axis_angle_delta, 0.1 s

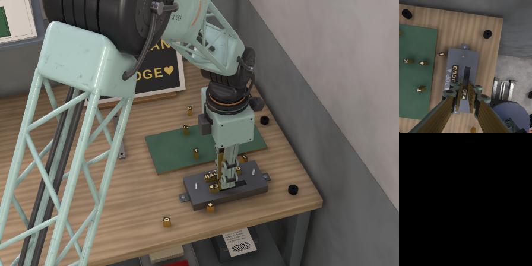R 767 117 65, 1 0 -100, -60 -80 0, 15. Base. Camera 30 -366 1077, 57 43 -70, 59 -81 -1

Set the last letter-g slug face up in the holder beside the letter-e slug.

position: -0.1 0.1 -0.6; gripper: 0.0
base: 0.0 0.0 0.0
